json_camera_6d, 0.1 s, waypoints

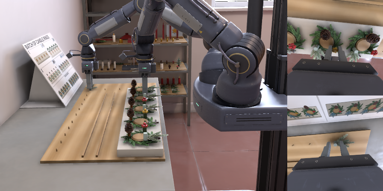R -254 -49 1661, 1 96 29, 0 -29 96, 30. L 6 -20 1436, 2 96 28, 0 -28 96, 19. Base. Camera 459, -2 -96 -29
{"right": {"position": [-0.254, -0.049, 1.661], "rotation": [-1.000, 0.014, 0.005, 0.001, -0.289, 0.957], "gripper": 0.030}, "left": {"position": [0.006, -0.020, 1.436], "rotation": [-1.000, 0.017, 0.007, 0.001, -0.285, 0.959], "gripper": 0.019}, "base": [0.000, 0.000, 0.000]}

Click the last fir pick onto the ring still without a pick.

{"right": {"position": [-0.255, -0.050, 1.661], "rotation": [-1.000, 0.017, 0.006, 0.001, -0.278, 0.961], "gripper": 0.030}, "left": {"position": [0.006, -0.021, 1.434], "rotation": [-1.000, 0.020, 0.017, 0.011, -0.280, 0.960], "gripper": 0.010}, "base": [0.000, 0.000, 0.000]}
